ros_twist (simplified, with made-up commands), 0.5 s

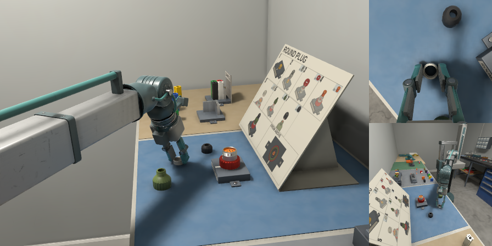R 820 -514 905, 32 -22 -92, -56 -83 0, 29. Camera -78 -467 1348, 93 -7 -36, -10 -99 -6

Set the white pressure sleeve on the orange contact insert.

twist: {linear: {x: -0.058, y: -0.092, z: 0.115}, angular: {x: 0.00, y: 0.00, z: -0.13}}
gripper: {position: 0.022}
